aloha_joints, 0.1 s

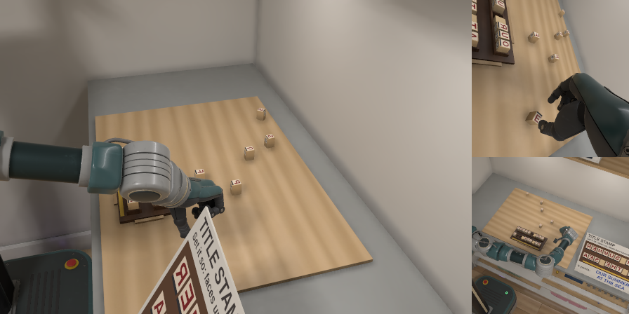R joints 101 87 -118 86 -56 46 109, 485 -466 80, 12 -11 -99, 65 76 0, 21, tips 15 22 125, 15 72 125, 6 43 74, -10 40 66, -21 39 60. Torso joints 672. Base. Camera 390 -1030 643, 23 78 -58, 96 -27 1
[1.757, 1.516, -2.055, 1.501, -0.985, 0.809, 1.909, 0.21, 0.015, 0.022, 0.125, 0.015, 0.072, 0.125, 0.006, 0.043, 0.074, -0.010, 0.040, 0.066, -0.021, 0.039, 0.060, 0.672, 0.000, 0.000, 0.000]

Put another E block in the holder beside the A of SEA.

[1.726, 1.512, -2.071, 1.503, -1.016, 0.723, 1.983, 0.21, 0.014, 0.022, 0.125, 0.015, 0.072, 0.125, 0.006, 0.044, 0.074, -0.010, 0.040, 0.065, -0.021, 0.040, 0.059, 0.672, 0.000, 0.000, 0.000]
